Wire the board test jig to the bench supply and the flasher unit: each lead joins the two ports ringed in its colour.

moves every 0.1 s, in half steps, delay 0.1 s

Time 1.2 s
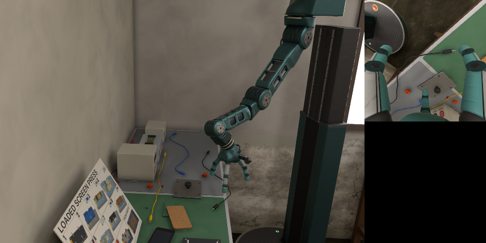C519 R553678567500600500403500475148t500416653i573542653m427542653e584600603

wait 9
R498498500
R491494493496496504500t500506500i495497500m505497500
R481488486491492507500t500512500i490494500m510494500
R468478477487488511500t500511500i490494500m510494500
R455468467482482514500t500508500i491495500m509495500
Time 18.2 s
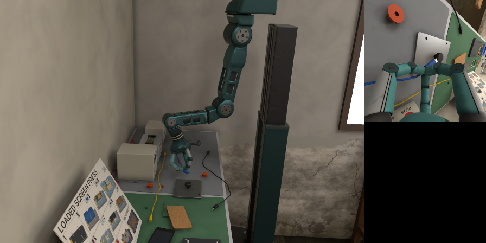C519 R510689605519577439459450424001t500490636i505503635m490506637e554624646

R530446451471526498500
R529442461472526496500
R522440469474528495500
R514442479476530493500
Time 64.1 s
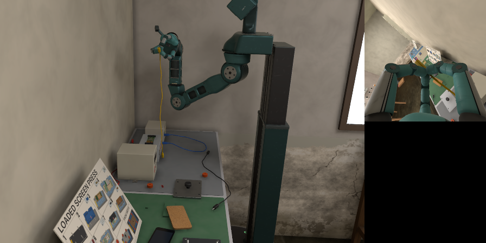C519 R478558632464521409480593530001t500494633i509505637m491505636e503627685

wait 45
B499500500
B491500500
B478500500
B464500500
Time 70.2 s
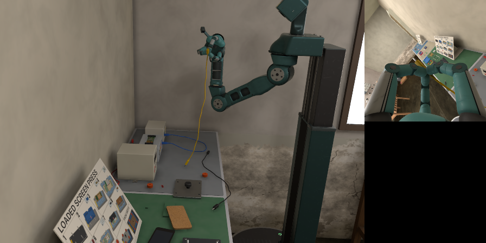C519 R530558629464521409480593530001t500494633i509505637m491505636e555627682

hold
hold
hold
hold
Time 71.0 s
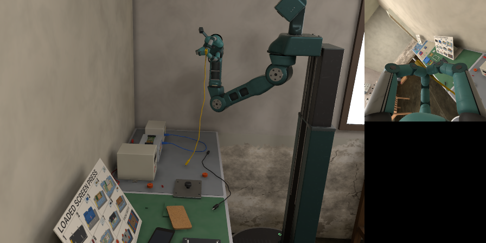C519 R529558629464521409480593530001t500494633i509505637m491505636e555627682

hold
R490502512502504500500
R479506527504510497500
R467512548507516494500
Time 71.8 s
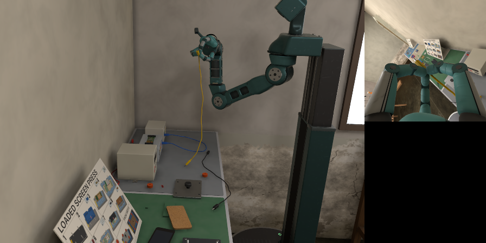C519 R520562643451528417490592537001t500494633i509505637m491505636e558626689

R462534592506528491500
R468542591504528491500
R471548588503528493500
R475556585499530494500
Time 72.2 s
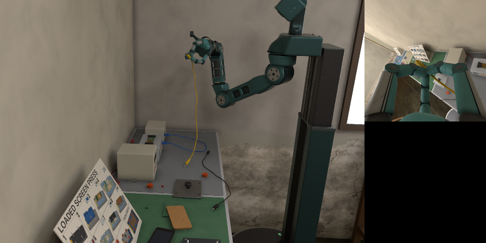C519 R511569664438536430505590542001t500494633i509505637m491505636e564627696

R478562580499530494500
R483568575497530496500
R487574572495530497500
R492580567495530497500
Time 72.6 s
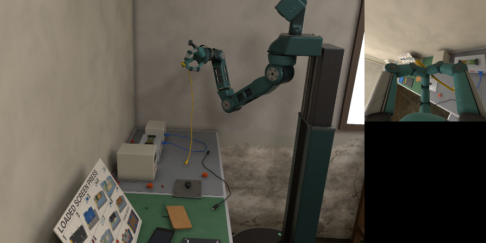C519 R506583682426537445517591539001t500494633i509505637m491505636e573635696

R496584560497528496500
R502588557497528496500
R505590554497530495500
R511592551499530494500
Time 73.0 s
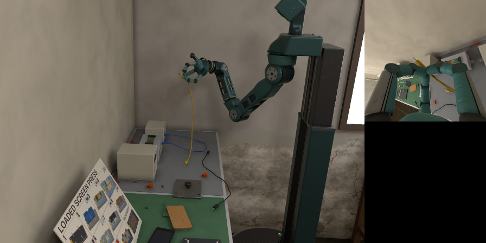C519 R505601696416538460526591531001t500494633i509505637m491505636e583646690

R514592548499528494500
R518592547500528492500
R518592545500526490500
R514592546502526489500
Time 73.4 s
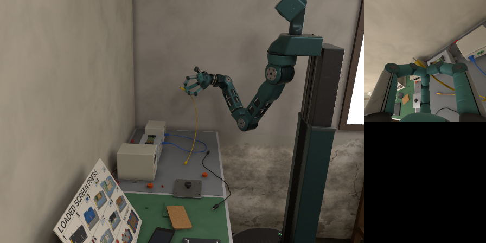C519 R507621707412541479537590523001t500494633i509505637m491505636e593655681

R510592549501526487500
R506590550501522485500
R503590553501520485500
R497590554503520485500
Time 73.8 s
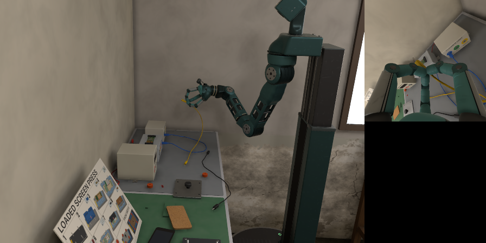C519 R510641718413549495548586516001t500494633i509505637m491505636e599659674

R491590555505518483500
R485588554504516481500
R479586556504514479500
R475584554505512476500
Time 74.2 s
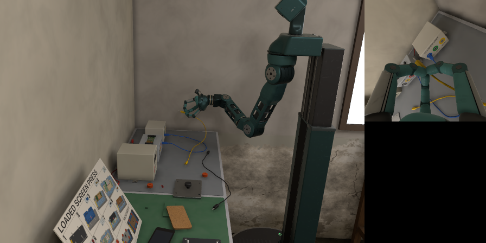C519 R508661730420559507560579511001t500494633i509505637m491505636e599659674

R472586553507510476500
R471586549509506474500
R471582545509504474500
R468568533508504478500
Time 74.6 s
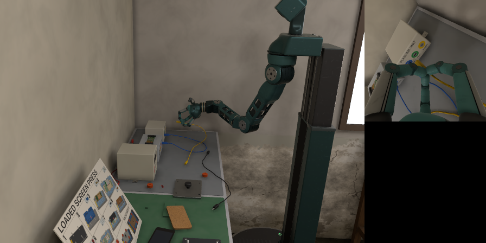C519 R503680742432572515574567510001t500494633i509505637m491505636e592655681

R468552521506504482500
R475530509504502489500
R484512503
R492502502
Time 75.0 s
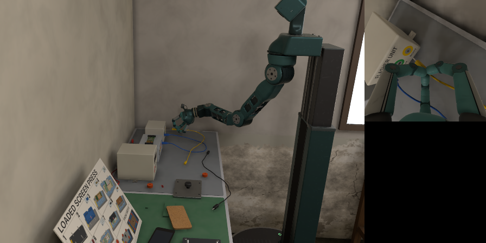C519 R497691747443580519582556511001t500494633i509505637m491505636e585649686

R496498501
R498498500500500500500
hold
hold
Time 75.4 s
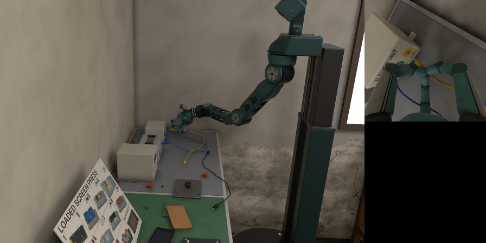C519 R496692748443580519582556511001t500494633i509505637m491505636e584648687

hold
hold
hold
hold
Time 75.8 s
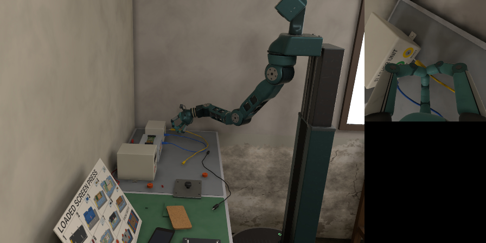C519 R496692748443580519582556511001t500494633i509505637m491505636e584648687

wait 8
R494500501
R490502500
R484502499500500498500
R480502500
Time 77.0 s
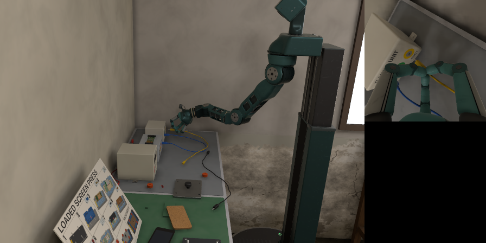C519 R494692748443580519582556511001t500494633i509505637m491505636e583647687

R480500500
R484500499
R488498501
R492498502
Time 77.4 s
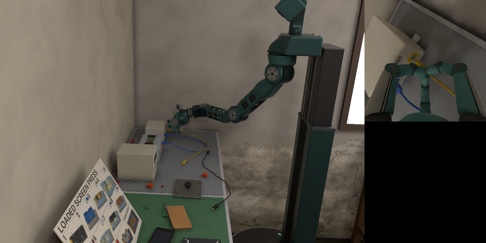C519 R490692748444580519583555511001t500494633i509505637m491505636e580645689

hold
hold
R496500499t500505498i488493491m512493491
R492500500500500502500t500510493i481489483m519489483
R488500501499500506500t500515488i475486474m525486474
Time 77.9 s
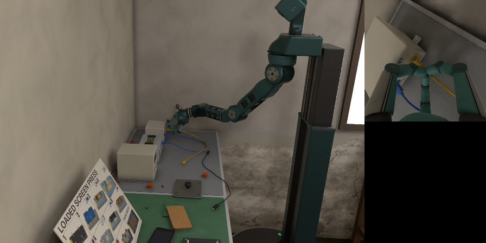C519 R490692748444580519583555511001t500495633i509505637m491505636e579644689

R486500501499500506500t500515487i475485473m525485473
R486500501501500506500
R482498500t500515488
R481500498
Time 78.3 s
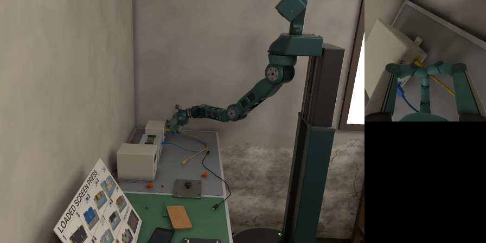C519 R488692748441578519581558511000t500496633i509505637m491505637e578643690

R477498499500500502500
hold
hold
hold
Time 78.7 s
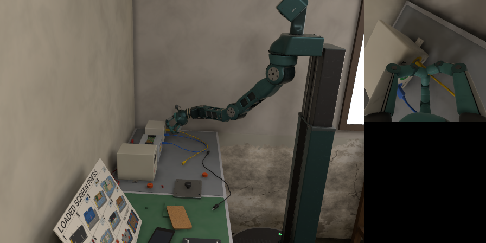C519 R487693748440578520580559510000t500497632i509505637m490505637e577642691

R480498500
R476498501
hold
hold
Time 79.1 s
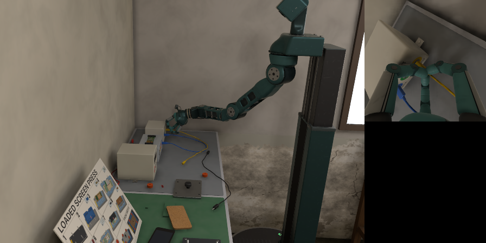C519 R487693748440578520580559510000t500497632i509505637m490506637e577641691

R487496499
R498496498
R502498500
R504498497
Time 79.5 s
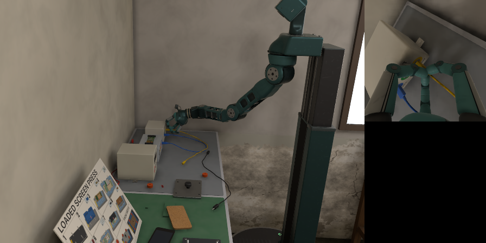C519 R487692748440578520580559511000t500497632i509505637m491505637e578642690

Rt500507494i481489481m519489481
Rt500495500i494497493m506497493
R500500502t500486504i505503499m495503499
Rt500486504i507504500m493504500
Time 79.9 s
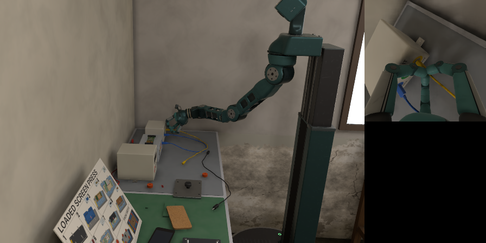C519 R487692748440577520580559511002t500494633i509505636m491505636e578643690

Ri508505501m492505501
R500498498t500494502i504502501m496502501
hold
R498500498t500497501
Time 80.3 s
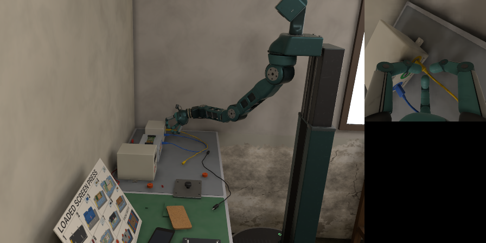C519 R488692748440577520580559511020t500483636i516509637m484509637e578643690

hold
R502500500t500496502
R506496499
R510492498
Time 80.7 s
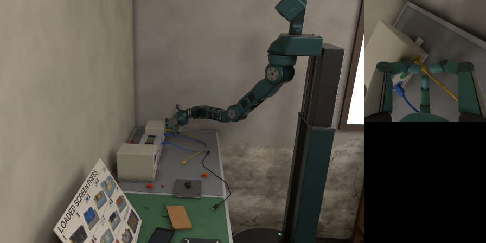C519 R488692748440577520580559511021t500481637i516509637m484509637e579643690

R515480495
R523470491t500501500
R521468492t500503499
R515476495
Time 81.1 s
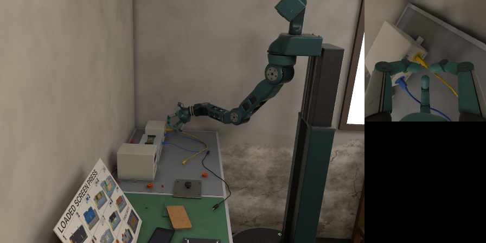C519 R492687747440577520580559511022t500479638i516509637m484509637e582647687

R507488496
hold
hold
R498492488498494500500
